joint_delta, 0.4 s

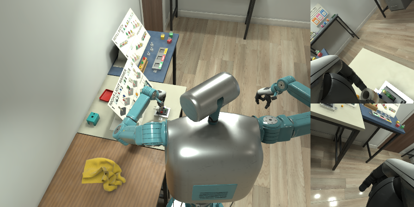R joints 76 84 -83 111 92 -56 -8, 390 -376 191, -21 -6 -98, 81 56 -21, 25, tips 15 19 124, 15 75 126, 6 43 74. L joints 32 36 -34 99 45 -66 3, 506 205 103, -1 -1 -100, -86 50 0, 10, tips 15 -29 124, 15 -65 125, 6 -45 63. Torso joints 415. Base. Camera -577 187 1419, 64 3 -77, -1 -100 -6

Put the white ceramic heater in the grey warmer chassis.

R500500500500500500500499t500500500i500500500m500500500 L493496497488495515494490t501491498i501509497m500500500 B500500500
